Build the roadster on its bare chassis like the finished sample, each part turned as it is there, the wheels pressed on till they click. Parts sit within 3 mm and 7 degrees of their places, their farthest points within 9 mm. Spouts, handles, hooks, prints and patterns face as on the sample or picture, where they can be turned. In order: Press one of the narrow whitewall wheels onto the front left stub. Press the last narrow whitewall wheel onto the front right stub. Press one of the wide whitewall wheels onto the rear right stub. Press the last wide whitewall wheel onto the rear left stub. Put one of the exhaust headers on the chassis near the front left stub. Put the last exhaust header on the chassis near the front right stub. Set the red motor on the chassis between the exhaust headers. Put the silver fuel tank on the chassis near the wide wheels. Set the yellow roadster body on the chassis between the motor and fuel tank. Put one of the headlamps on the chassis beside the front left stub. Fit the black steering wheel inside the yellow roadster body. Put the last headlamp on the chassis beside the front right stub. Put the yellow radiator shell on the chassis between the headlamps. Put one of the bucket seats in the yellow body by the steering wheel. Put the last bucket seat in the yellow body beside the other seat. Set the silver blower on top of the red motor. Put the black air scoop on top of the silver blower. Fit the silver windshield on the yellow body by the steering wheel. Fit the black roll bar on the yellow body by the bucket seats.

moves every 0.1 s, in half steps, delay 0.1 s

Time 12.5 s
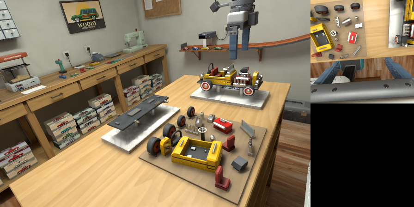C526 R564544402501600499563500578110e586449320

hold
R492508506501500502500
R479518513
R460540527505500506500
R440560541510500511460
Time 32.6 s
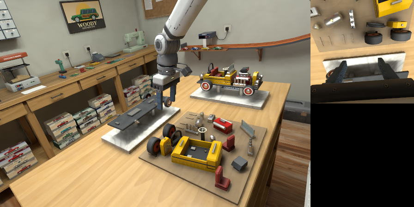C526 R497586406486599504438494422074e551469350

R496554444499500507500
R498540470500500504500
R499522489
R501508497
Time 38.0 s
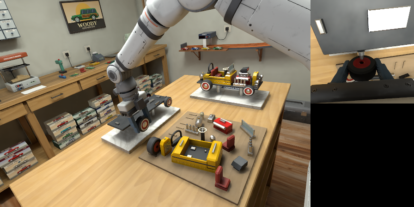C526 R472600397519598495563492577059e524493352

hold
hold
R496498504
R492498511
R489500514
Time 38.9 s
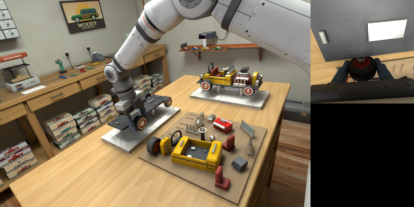C526 R469600400520598496563491577059e522496354

R488504511
hold
hold
hold
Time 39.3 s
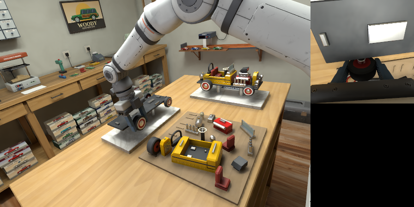C526 R469600401520598495563491577059e521498354

R496502502
R504500498
R504498496
hold
hold
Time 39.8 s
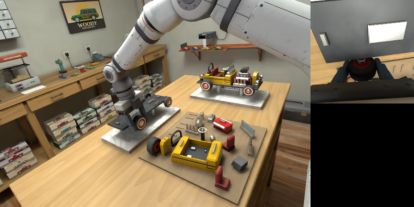C526 R469600401520598496563491577059e522496354

R502498499500500500510
R500498500500500500509
hold
hold
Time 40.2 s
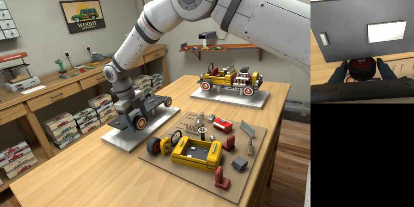C526 R469600401520598496563491577068e522497354

hold
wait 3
R500484500
R502466499
R503446496
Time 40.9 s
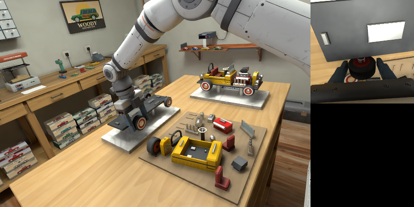C526 R469598401520598496563491577068e522496354

R505436488500500504500
R513440469505498513500
R525456447509498522506
R536486426513498529500
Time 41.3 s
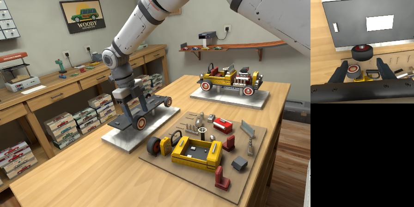C526 R472586395511599499563494578068e530481347

R543514416514498533500
R542540423515496530500
R535554436513498525500
R520552461505500515500
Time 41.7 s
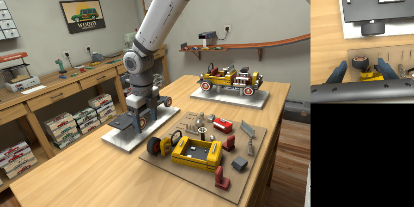C526 R479590380491599509562499579074e539469337

R509538482
R503520496
R502508499
hold
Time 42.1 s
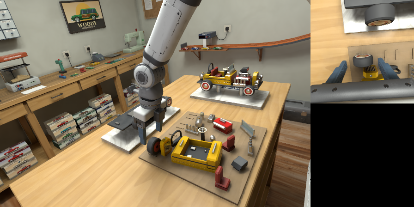C526 R481597376487599510562501578074e539469336

hold
R500518500
R503538501502500499500
R503554501
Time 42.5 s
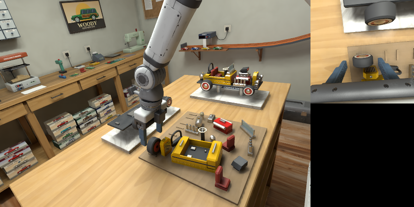C526 R481600376487599510562500578074e538469337

R500556500
R500546500
R500530500
R500512500
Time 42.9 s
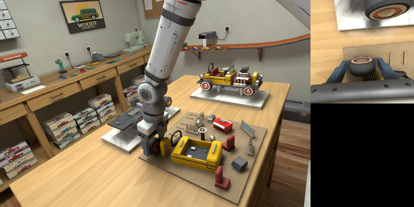C526 R481610377487599510562500578074e533475340

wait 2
R502500499500500500460
R502500499500500500460
R500500500500500500460
R500498500500500500460
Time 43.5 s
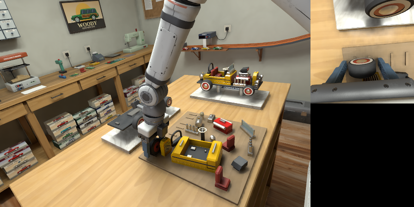C526 R481611376487599510562500578071e532476341

R500498500500500500460
R500498500500500500490
R500500500500500500490
R500500500500500500490
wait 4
R500480500
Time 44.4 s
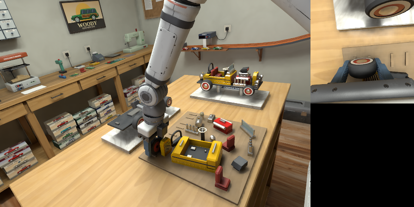C526 R481611376487599510562500578059e532476341

R500458500
R496428504
R487406513
R470394533
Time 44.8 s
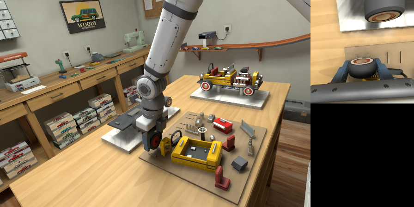C526 R480601377487599511562500578059e538470337

R452396551
R438408569
R428424579
R421442587
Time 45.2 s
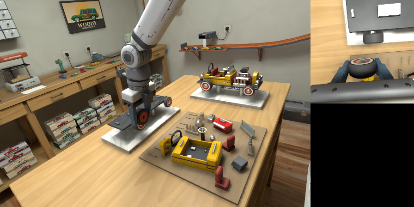C526 R472582387488599510562500578059e540469337

R416458591
R413474595
R413488595501502502500
R420508590
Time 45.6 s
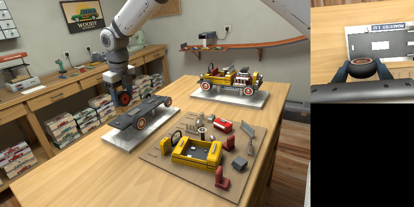C526 R455573405488599510562500578059e531481347

R425524582
R437546570
R449568555
R464582540
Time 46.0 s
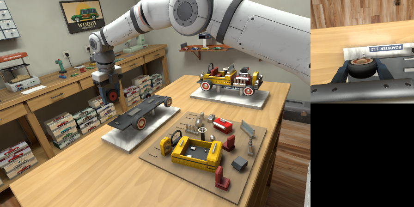C526 R440578423488599510563500578059e519507359

R481582521
R497574504
R508556494
R510538493
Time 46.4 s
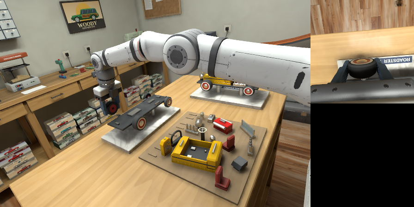C526 R435595428488599510563500578059e514526363

R506518495
hold
hold
hold
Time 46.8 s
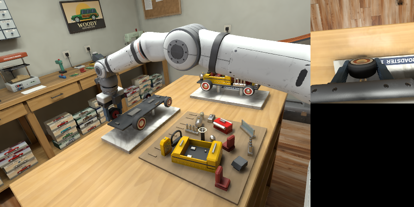C526 R437600427487599511563500578059e515524363

R504500496
R511500490
R515498486
R516498487
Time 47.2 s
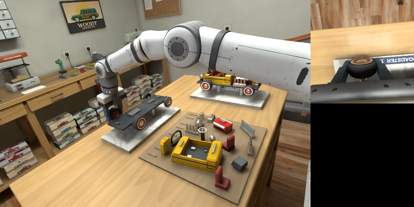C526 R438600426488599511563500578059e515521362

R514500488
R513502491
R511502490
R514504488
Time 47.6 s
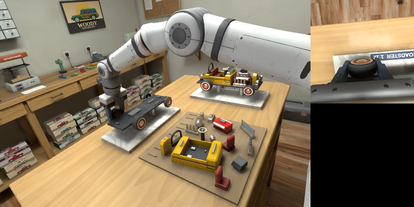C526 R440600424487599511563500578059e517515361

hold
hold
hold
R504502496
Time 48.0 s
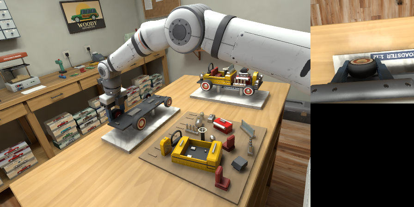C526 R440600424486598512563500578059e517513361

R496500502
R496498504
hold
hold
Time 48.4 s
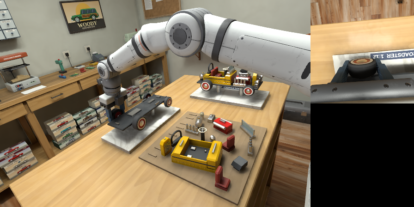C526 R440600423488599511563500578059e517516361

R496498502501500502510
R498498501501500502509
hold
hold
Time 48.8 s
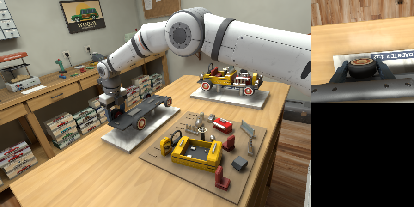C526 R440600424487599511563500578069e517515361

hold
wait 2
R502484499
R502464499
R502442499
